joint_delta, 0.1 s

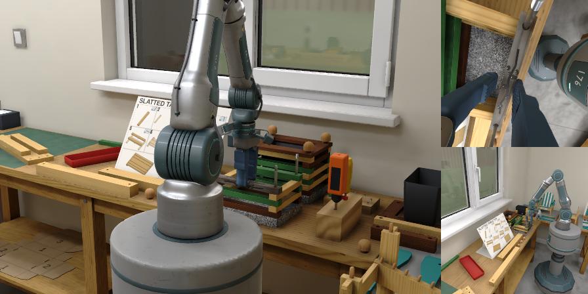R joints 9 16 135 1 30 -80, 392 -57 121, -1 1 -100, -94 34 1, 33. Torso joints 133. Base. Camera -1130 -325 647, 94 21 -27, 22 -98 0

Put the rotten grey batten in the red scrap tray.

R500508502500489499500
